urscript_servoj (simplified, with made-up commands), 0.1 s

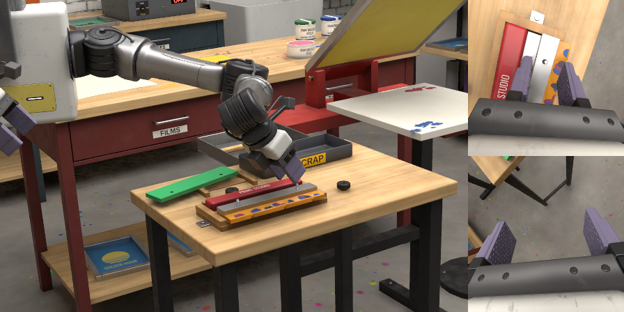R joints 77 20 -63 104 -93 75 2, 492 57 198, 6 63 -77, 98 -19 -9, 94. L joints 68 60 -63 79 -133 114 127, 529 575 77, -20 54 -82, 89 45 9, 37. Torso joints 265. Camera 1976 241 608, -94 15 -32, 17 98 -6
right: servoj([1.3507, 0.3547, -1.0926, 1.8106, -1.6218, 1.3173, 0.0401])
right: rq_move(0)
left: servoj([1.1846, 1.0440, -1.1039, 1.3839, -2.3192, 1.9951, 2.2087])
left: rq_move(156)
set_torso([0.265])

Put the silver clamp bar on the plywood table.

right: servoj([1.3505, 0.3542, -1.0925, 1.8112, -1.6218, 1.3170, 0.0411])
left: servoj([1.3242, 0.9961, -1.3510, 1.3769, -2.2878, 2.0103, 2.1888])
